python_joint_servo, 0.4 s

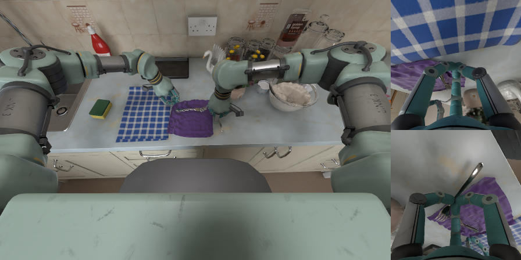R joints 87 27 -106 104 109 -88 -1, 465 -98 950, 0 0 -100, -27 96 0, 2, tips 0 -12 132, 6 5 132, -7 3 132. L joints 86 29 -111 79 -90 57 50, 581 103 934, 7 -37 -93, 93 36 -8, 0, tips 0 5 148, 7 -4 147, -6 -2 148. Torso joints 468. Base. Head 0 60. Camera 94 0 1486, 50 0 -87, 0 -100 0
right.servo_j([1.527, 0.463, -1.854, 1.821, 1.895, -1.529, -0.010])
right.gripper.move(0.002)
right.move_thumb(0.000, -0.012, 0.132)
right.move_index(0.006, 0.005, 0.132)
right.move_middle(-0.007, 0.003, 0.132)
left.servo_j([1.509, 0.505, -1.931, 1.377, -1.566, 0.990, 0.866])
left.gripper.move(0.000)
left.move_thumb(0.000, 0.005, 0.148)
left.move_index(0.007, -0.004, 0.147)
left.move_middle(-0.006, -0.002, 0.148)
torso.move(0.468)
base.move(0.000, 0.000, 0.000)
head.move(-0.002, 1.046)

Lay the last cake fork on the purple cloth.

right.servo_j([1.499, 0.404, -1.808, 1.748, 1.918, -1.575, -0.337])
right.gripper.move(0.000)
right.move_thumb(0.000, -0.009, 0.131)
right.move_index(0.003, 0.001, 0.129)
right.move_middle(-0.003, 0.001, 0.129)
left.gripper.move(0.057)
left.move_thumb(0.000, -0.030, 0.120)
left.move_index(-0.033, 0.019, 0.106)
left.move_middle(0.036, 0.021, 0.102)
